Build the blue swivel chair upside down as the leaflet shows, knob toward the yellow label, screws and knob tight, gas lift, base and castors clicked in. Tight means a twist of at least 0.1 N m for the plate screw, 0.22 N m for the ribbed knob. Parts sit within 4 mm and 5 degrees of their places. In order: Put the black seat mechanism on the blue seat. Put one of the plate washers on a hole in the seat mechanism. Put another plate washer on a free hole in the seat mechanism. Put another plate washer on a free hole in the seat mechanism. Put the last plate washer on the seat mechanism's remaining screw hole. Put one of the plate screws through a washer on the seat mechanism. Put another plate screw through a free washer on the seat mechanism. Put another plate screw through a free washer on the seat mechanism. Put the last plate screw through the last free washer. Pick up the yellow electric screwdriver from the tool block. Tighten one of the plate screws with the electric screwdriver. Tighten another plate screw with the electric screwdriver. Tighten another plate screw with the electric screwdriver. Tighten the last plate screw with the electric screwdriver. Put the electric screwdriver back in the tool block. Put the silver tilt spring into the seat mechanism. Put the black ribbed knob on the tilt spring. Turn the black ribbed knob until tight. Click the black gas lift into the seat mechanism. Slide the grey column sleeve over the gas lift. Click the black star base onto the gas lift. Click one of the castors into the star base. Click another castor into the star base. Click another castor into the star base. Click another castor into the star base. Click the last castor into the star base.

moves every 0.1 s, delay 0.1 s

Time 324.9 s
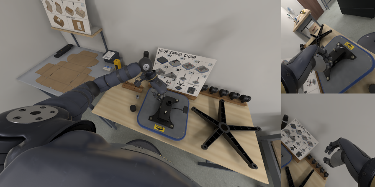C557 R632549304501594534501466594017t515531624i523562625m506563625r490540566l479539560e636550195 L528627323500600500417500556004t515463624i524443626m507444625r490460563l479461557e437600319 E521557

L522503472500518500500
L522504473500518500500
L521507474500518500500
L520512475500518500500
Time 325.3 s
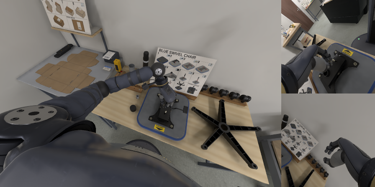C557 R632549304501594534501466594017t515531624i523562625m506563625r490540566l479539560e636550195 L538629311500600500435500576004t515463624i524443626m507444625r490460563l479461557e450601320 E521557

L518517478500518500500
L517521480500518500500
L517524481500518499500
L516526481500517499500
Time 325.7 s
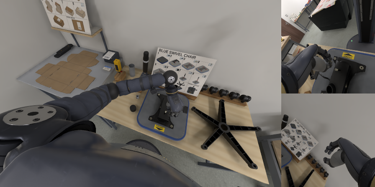C557 R632549304501594534501466594017t515531624i523562625m506563625r490540566l479539560e636550195 L546636301500600500459500591004t515463624i524443626m507444625r490460563l479461557e463602318 E521557

L515527482500517500500
L514526484500516500500
L512523487500513500500
L509519490500510500500
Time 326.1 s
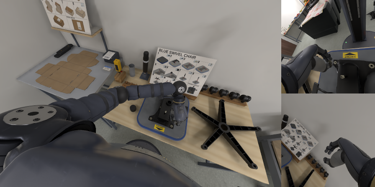C557 R632549304501594534501466594017t515531624i523562625m506563625r490540566l479539560e636550195 L553647294500600500483500599004t515463624i524443626m507444625r490460563l479461557e475604313 E521557

L505514494500506500500e510498497
L502509497500503499500e505497501
L501504499e501498502
L500502499500500500500
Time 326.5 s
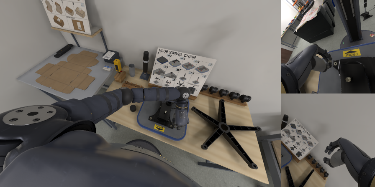C557 R632549304501594534501466594017t515531624i523562625m506563625r490540566l479539560e636550195 L555654291500600500494500600004t515463624i524443626m507444625r490460563l479461557e480603311 E521557

hold
hold
hold
L499503500502500500500
